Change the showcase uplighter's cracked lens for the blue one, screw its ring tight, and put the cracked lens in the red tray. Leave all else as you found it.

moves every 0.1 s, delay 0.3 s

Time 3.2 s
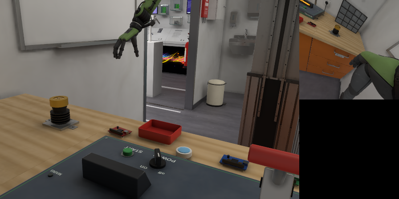C517 R472539565500600500425500434096t515488623i521606624m504606625r487607622e531435599

hold
B501500505
B502500518
R500500499 B504500536
R499500497 B506500551
R499499496 B508500561
B509500566
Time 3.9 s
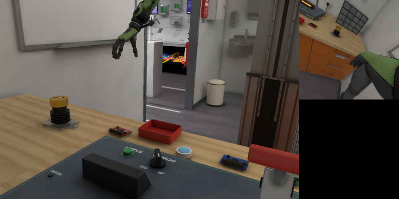C517 R470539559500600500427500432096t515488623i521606624m504606625r487607622e530435597

B509500566
B507500560
B506500548
B504500533
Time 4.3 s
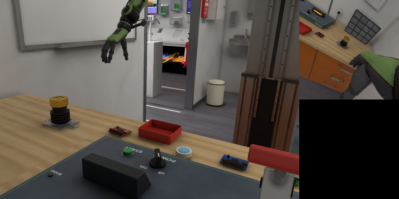C517 R463539526500600500441500419096t515488623i521606624m504606625r487607622e515435576

R501500502 B502500515
R500500503
R500500503
hold
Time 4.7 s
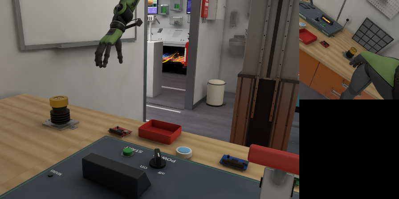C517 R461539502500600500452500412096t515488623i521606624m504606625r487607622e506434556

hold
hold
hold
R500502500
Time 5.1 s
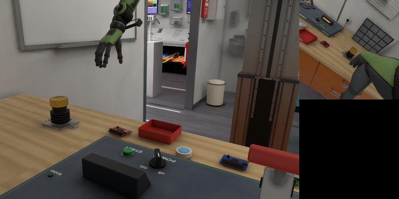C517 R461539503500600500452500412096t515488623i521606624m504606625r487607622e505435556

R500505501e500506500
R500510500e500510500
R500515499e500515500
R500520499e500520500
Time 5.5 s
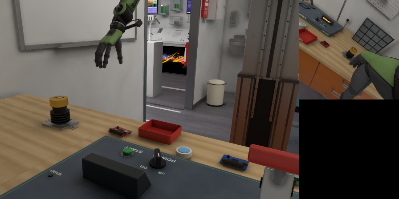C517 R461540503500600500452500412096t515488623i521606624m504606625r487607622e505435556

R500524500e501523501
R500527500e502525503
R500528499e502525503
R499527499e501524502
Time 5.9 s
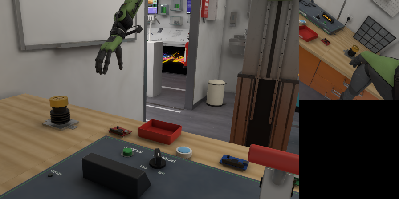C517 R461547503500600500452500412096t515488623i521606624m504606625r487607622e506441556

R499525498e500522500
R498526498e500523500
R498526498e500523501
R498525498e500522500
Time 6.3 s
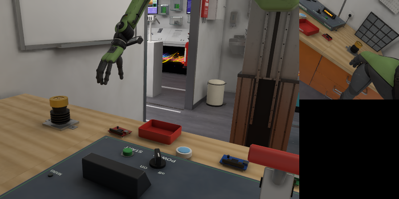C517 R462558504499600500451499413096t515488623i521606624m504606625r487607622e506452557

R498525498e500522500
R499525498e500522500
R499525498e500522500
R499525498e500522500
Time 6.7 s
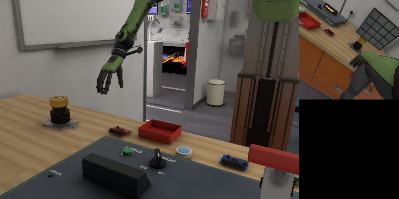C517 R462568504499600500451499413096t515488623i521606624m504606625r487607622e506462557

R498526499e501523501
R498526499e501523501
R499526499e500523501
R499526498e500522500
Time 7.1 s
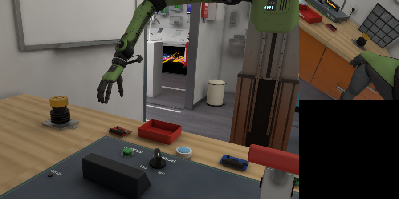C517 R462578503499600500451500413096t515488623i521606624m504606625r487607622e506472557

R498526498e500523501
R498525498e500522500
R498525498e500522500
R499524498e500522500
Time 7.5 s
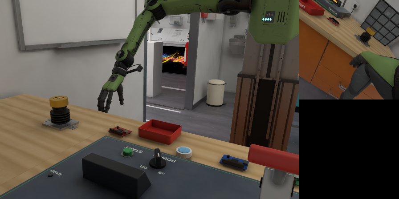C517 R462588504499600500451499413096t515488623i521606624m504606625r487607622e506482557

R499522499e499520498
R499517499e498517497
R499511499e499511498
R500505500e500505500
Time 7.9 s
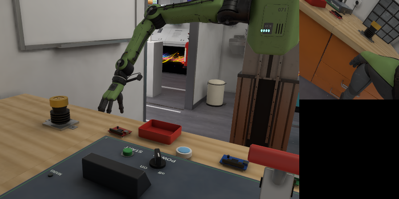C517 R462597503499600500451500413096t515488623i521606624m504606625r487607622e506492557

hold
hold
hold
hold
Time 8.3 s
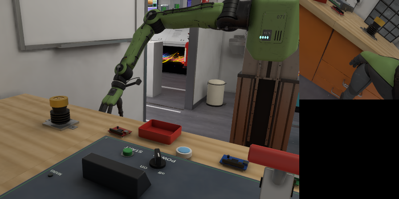C517 R461602503500600500452500412096t515488623i521606624m504606625r487607622e505497556

hold
Ri501500500r500489501
Ri502500500m501500500r500458494
Ri502500500m502500500r502437467
Rm502500500r503450448
Rr502478458
Rr501496479
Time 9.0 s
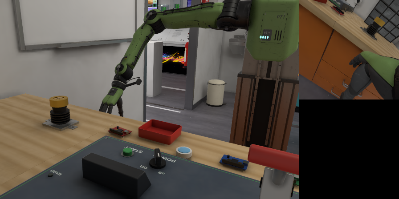C517 R461601503500600500452500412096t515488623i522605624m504606625r487590622e505497556

Rr500499493
Rt500501500i501498501m500499500r500500495
R497503503502504503500t500509501i500488501m500491500
R492507508504510508500t500511501i500487501m500488500r500501498
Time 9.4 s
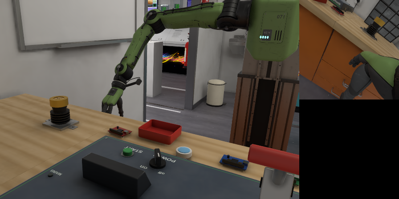C517 R461602503500600500452500412096t515488623i523606624m506606625r490540572e506497556

R490508512505514511500t500507501i500496500m500489500
R490505513505515513500t500505500i500498500m500495500
R490501513506515513500t500505501i500498500
R491498512506515513500t500514501i500491500m500495500r500500498
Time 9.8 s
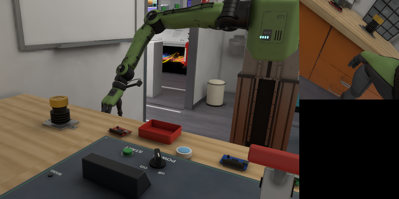C517 R460603505495600503446500416086t515496624i523594626m506598625r490540567e506498557

R491495511506515512500t500504500i501500500m500498500r500500499
R491492511506515512500t500511500i500497501m500493500r500500498
R491488510505516513500t500494499i500503500m500502500r500500501
R492485510505516512500
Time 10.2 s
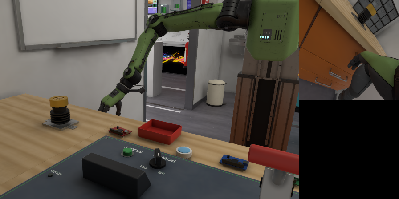C517 R455604511478597514429495430073t515504625i523591626m506592625r490540566e509502561

R492481509505516512500
R491478508506516512500
R491474506506517512500
R491469504505518512500t500499500
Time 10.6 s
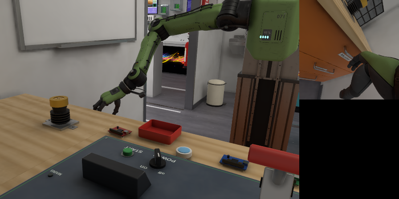C517 R451599516467590528416486447072t515505625i524591626m506591625r490540566e511507563

R490461499503518512500
R489455493502518511500
R488451485500516509500
R488451477497513506500
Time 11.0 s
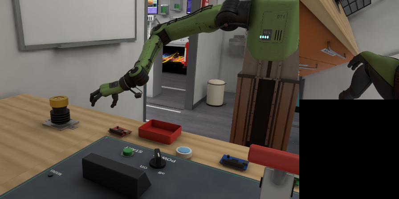C517 R447588519461581544409474468076t515502624i524592626m506592625r490540566e513514563

R488454471494510503500
R488459468491507500500
R488465465489504498500
R488469462488502497500
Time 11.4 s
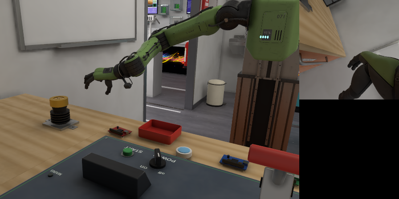C517 R442568513463577552408462490076t515501624i524592626m506592625r490540566e512520557

R488475459486500495500
R487480455485499494500
R487487450484498492500
R488494445484497491500
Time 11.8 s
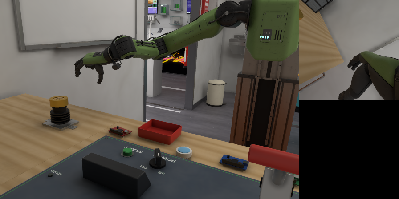C517 R436553498469585542406465503076t515501624i524592626m506592625r490540566e510529542

R489499442484496490500
R490501441485496490500
R493501444487496491500
R496502449489497492500
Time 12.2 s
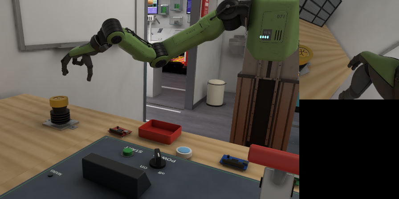C517 R431547476480596521403478508076t515501624i524592626m506592625r490540566e508533519

R498502456491497493500
R500501463493497494500
R500500475495498496500
R500500489
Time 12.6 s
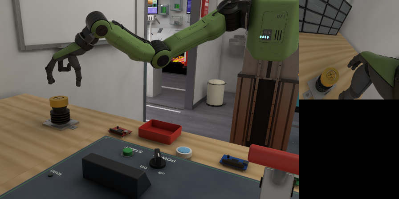C517 R428548451494600501400494506076t515501624i524592626m506592625r490540566e508528496

hold
hold
R499501500499501500500t500501500i500501500m500499500
R496509500496505500500t500503500
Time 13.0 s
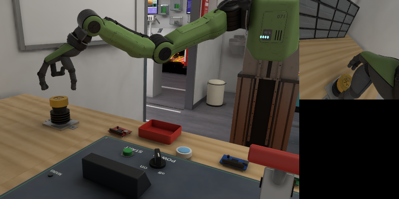C517 R428548440500600493400500503076t515501624i524592626m506592625r490540566e508522487

R494518500493510501500t500512501i500496500m500495500r500500498
R495524501491512501500t500502500i500501500m500499500r500499500
R497524501491512501500t500510500i500496500m500495500r500500499
R499521501493510501500t500495500i500499500m500501500r500500501
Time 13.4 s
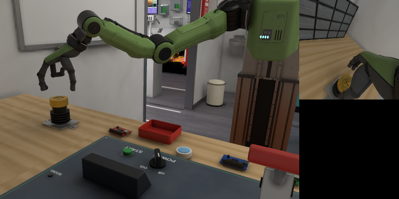C517 R427550440500600491400500506075t515502624i524593626m506592625r490540566e508523487

R500516501495507502500
R500508500497504501500
hold
hold
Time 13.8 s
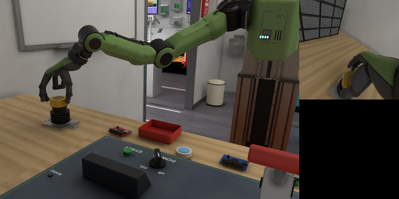C517 R426560440496598479403501522064t515510625i524590626m506588625r490540565e510527490

R501500500
hold
Rt500501500i500498500m500496500
Rt500509500i500490500m500488500
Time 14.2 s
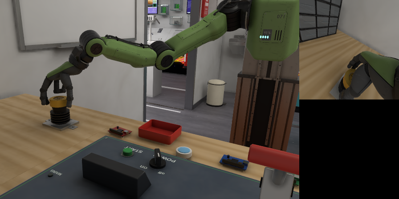C517 R425562440494597477403500526071t515504625i524590626m506590625r490540566e510529490

Rm500488500
Rt500509500i500490500m500495500
Rt500507499m500501499
Rt500502499
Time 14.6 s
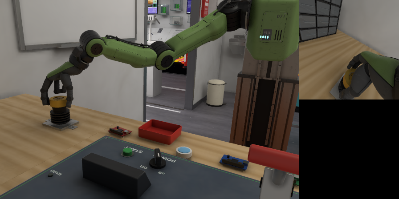C517 R426562440494597477403500526061t515508625i524584626m506584626r490540566e510529490

Rt500503500
Rt500502500i500496499m500496500
Rt501513498i499491498m500491499r500500498
Rt502524494i499486497m500485497r500500497
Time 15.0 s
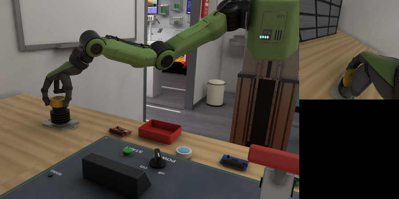C517 R426562440494597477403500526051t515515624i524577626m506585625r490540566e510529490

Rt502523494
Rt500513498i499493499m500491499r500500497
R501498500501498500500t500508499i499495499m500493499r500500497
R499498499507490499500t500505499i499497499m500495499
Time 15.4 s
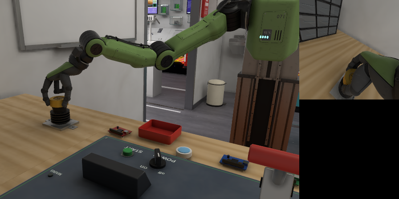C517 R425562440494597477403500526042t516521624i524572625m506582625r490540564e510529490

R498498498513481498500t499502500i500498500m500496500r500501497
R498498498516476499500t498501500i500500501m500498500
R499498498516475501500t497500500i500502500m500501500r500501498
R499499499516475502500t497499500i500502500m500501500
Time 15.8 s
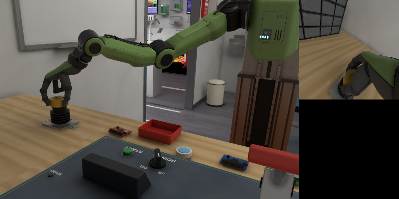C517 R425562440497599483401500516042t517519624i523572625m507581625r490540560e510528489

R500499499516475503500i500504500m500496500r500499506
R500500499516474505500t494500500r500499506
R500501499516475506500t492502499r500499506
R500501500516475508500t491504499r500500503
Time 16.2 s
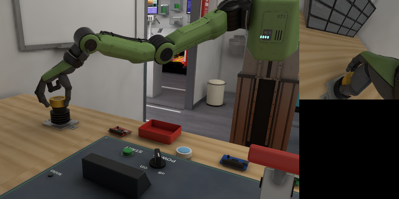C517 R425562439498600506402500480045t521517625i524573625m507581625r490541558e509523485

R500502500515477509500t490505499r500500502
R498501502509486506500t487505499
Rt485505499
R494501504501498501500t483505499
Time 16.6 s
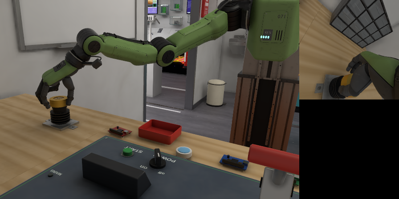C517 R426561438483595526416500446047t522515624i524576625m506576625r490540565e510525485

Rt482505499
Rt480506499
Rt479500498i500505500m500505500
Rt476490498i500514500m500514500
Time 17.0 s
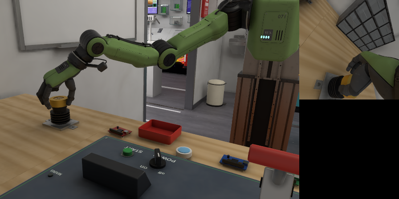C517 R427561438477593529420500439045t523516624i524576625m506576625r490540566e511528486

Rt475488497
Rt478491497
Rt491498498
R501500497t497500499
R503500497499502499500t513501502
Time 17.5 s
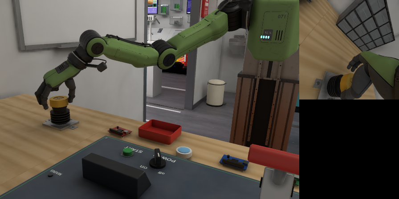C517 R426562440477593530420500440069t506504624i524588626m507588625r490540566e511527487

R501499505493513495500t514503503
R499498512486526492500t516503503
R498498513482532492500t510502501
R499498509481533493500t505500500
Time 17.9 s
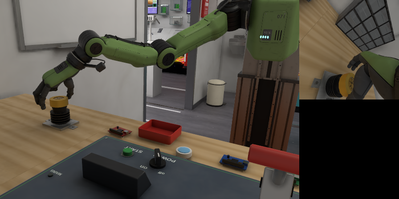C517 R425562440478593529420500440074t499501622i524590625m507590625r490540566e511527486

R500499506480533496500
R500499505479533498500
R500501505478533501500
R501500505480529503500
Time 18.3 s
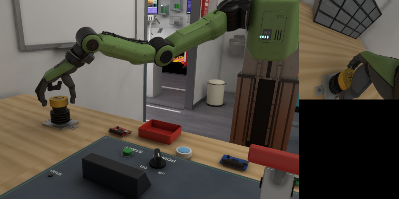C517 R426561443497599510402500479071t516504624i524590625m507590625r490540566e509525487

R502501503487518502500
hold
hold
R500499499500500500500
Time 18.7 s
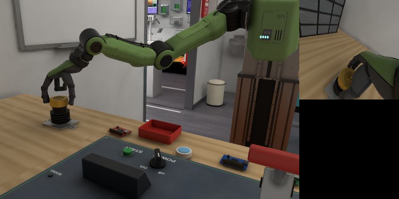C517 R426561444494598481403499525072t515503624i524590625m507590625r490540566e510530492

R500499500t500505500i500496500m500496500
Rt500513500i500488500m500488500
R500500500i500488500m500488500
Rt500504500i500498500m500498500
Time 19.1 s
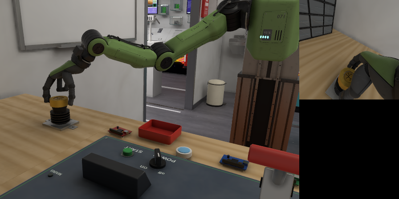C517 R426561444493597477405500531072t515503624i524590625m507590625r490540566e510530493

Rt501518498i499493500m500493499r500500498
Rt502535491i499484497m499485496r500500497
R500500500501498500500t504545485i498478496m499478494
R499500499507490499500t504542486m499479494r500500497
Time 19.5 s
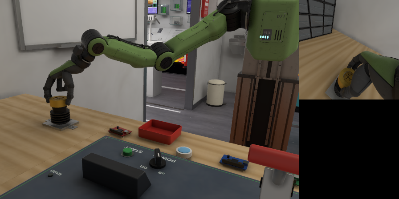C517 R426561444493597477405500531054t515512624i524581625m507581625r490540566e510530493

R498499498514481497500i498477495m500478494r500500497
R499499496517476497500t500536489i499480496m501481495
R499499495516475499500t495530492i499484497m501486496r500501497
R500499495516474501500t492523495i500488499m501489498
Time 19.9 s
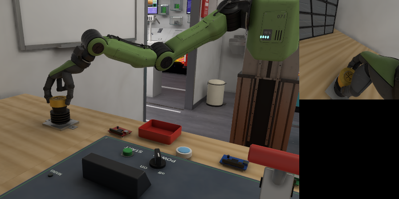C517 R426561444494598481403499525049t517516624i523580625m505580625r490540563e510530493

R501500495516473503500t491518496i500491499m501492498r500501497
R502500496516474504500t491515498i500493500m501493499r500501497
R502501497516475505500t494513498i500494499m501493498
R502501499516475507500t499515498i499494500m500491498r500501499
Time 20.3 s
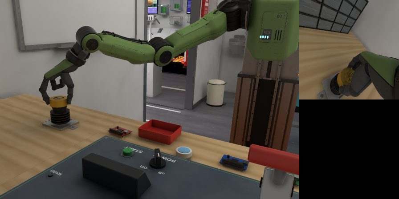C517 R426561444499600504400500490050t520515624i523579625m505579625r490541559e509525488

R502500499515477508500t501520497i499492499m500490497
R501500499509485505500t502525496i498490499m500487497
R500500500t501527494i498488498m500486496
Rt501528494
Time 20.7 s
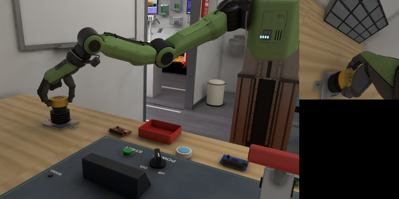C517 R426561443487596525411500454051t513514624i524579625m507581626r490542556e510527488

R500500501500500500500
Rt501527495m500487497
Rt500520497i499492499m500490498
Rt500507499i500497500m500497499
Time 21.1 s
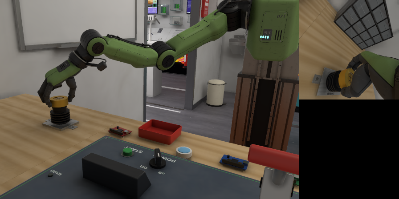C517 R426561443479593531418500443050t515514624i524578625m507580625r490543556e511529489

Rt500499500i500501500m500501500
Rt500498500i500502500m500502500
Rt500497500i500503500m500503500
R500500500t500496500i500504500m500504500
Rt500494500i500507500m500506500r500499504
Rm500504500r500499505
Rt500498500i499503500r500499505
Rr500499505
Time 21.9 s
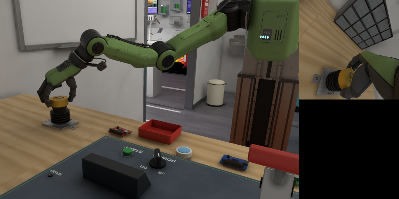C517 R426561443479593531418500443058t515510624i524582625m507584626r490543556e511529489

R500498500501499501500r500499505
R500489501505493504500
R500480502509487507500
R503477505509489505500
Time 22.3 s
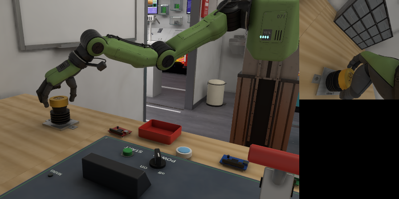C517 R426561443479593531418500443067t515506624i523588625m507588626r490541562e511529489

R506481507507495500500
R507492508506499497500
R507502508504501496500
R505509505
